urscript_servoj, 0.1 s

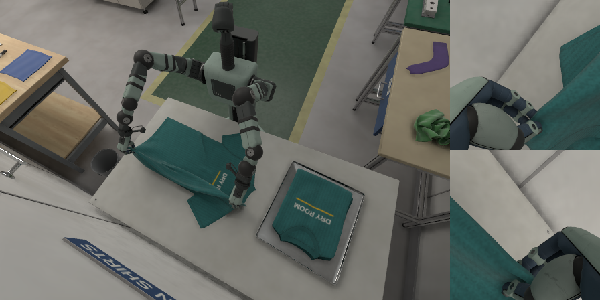R joints 138 26 20 81 26 -19 -30, 637 -297 911, 0 1 -100, 100 -1 0, 0, tips 13 23 104, 17 36 103, 4 36 104, -11 38 102. L joints 132 -6 -38 78 -40 -15 14, 637 303 913, -1 0 -100, -100 0 1, 0, tips 14 -36 103, 19 -48 105, 5 -48 105, -10 -43 102. Torso joints 584. Base. Camera 836 429 1859, -38 -26 -89, -44 90 -8
servoj([2.4147, 0.4577, 0.3432, 1.4109, 0.4473, -0.3239, -0.5256]) # right
rq_move(254) # right
set_thumb([0.013, 0.023, 0.104]) # right
set_index([0.017, 0.036, 0.103]) # right
set_middle([0.004, 0.036, 0.104]) # right
set_ring([-0.011, 0.038, 0.102]) # right
servoj([2.3099, -0.1086, -0.6678, 1.3579, -0.7032, -0.2593, 0.2462]) # left
rq_move(255) # left
set_thumb([0.014, -0.036, 0.103]) # left
set_index([0.019, -0.048, 0.105]) # left
set_middle([0.005, -0.048, 0.105]) # left
set_ring([-0.010, -0.043, 0.102]) # left
set_torso([0.584])
set_base([0.000, 0.000, 0.0000])

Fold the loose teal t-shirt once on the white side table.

servoj([2.4158, 0.4561, 0.3424, 1.4040, 0.4483, -0.3306, -0.5274]) # right
set_thumb([0.018, 0.059, 0.086]) # right
set_index([0.014, 0.017, 0.092]) # right
set_middle([0.004, 0.028, 0.098]) # right
servoj([2.3088, -0.1063, -0.6677, 1.3536, -0.7035, -0.2617, 0.2470]) # left
set_thumb([0.018, -0.066, 0.083]) # left
set_index([0.017, -0.028, 0.096]) # left
set_middle([0.004, -0.038, 0.100]) # left
